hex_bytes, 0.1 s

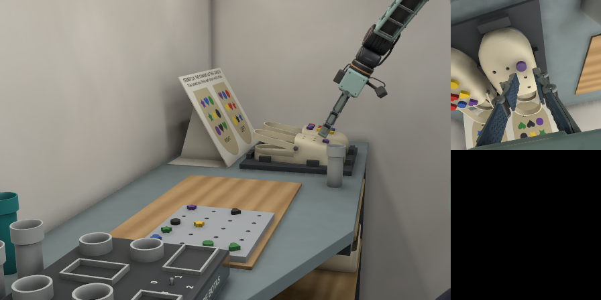R 286 278 1550, -45 89 13, -27 0 -96, 30. Base. Camera 401, 0 21 98, 100 0 0

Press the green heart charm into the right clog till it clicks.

79C8F37E5800800800C55800800800
